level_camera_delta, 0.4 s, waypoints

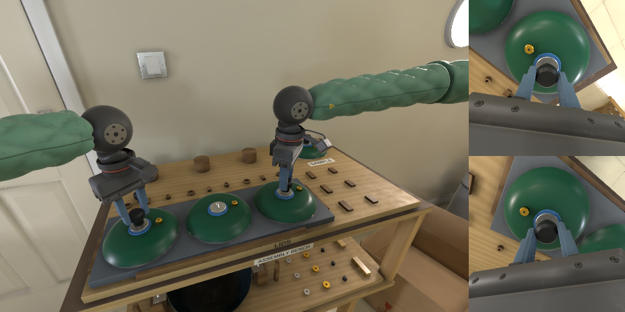R 125 344 483, -1 100 0, -48 -1 -88, 34. L -244 343 376, 0 100 0, -63 0 -78, 34. Base. Camera 455, -2 47 88, 100 4 0

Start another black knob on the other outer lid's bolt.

R500501500500581500490 L500501500500567500490 B500500500
